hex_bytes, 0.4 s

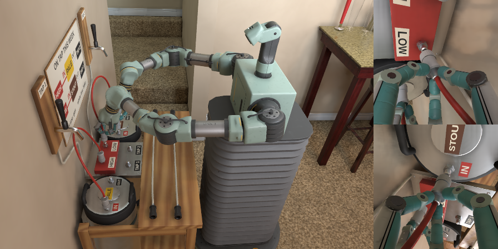R -303 927 1182, -28 92 -28, 90 15 -40, 14, tips 0 -11 145, 18 9 146, -10 8 146. L -344 916 1073, -38 91 15, -68 -17 -71, 14, tips 0 12 146, 17 -9 146, -11 -8 146. Base. Camera 1045, 3 63 78, 100 -4 0

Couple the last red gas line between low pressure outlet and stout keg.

84781C8DD7F58067F9FF08008008008008008008008008008527DA8D6800800800FF9800800800800800800800800800800800800
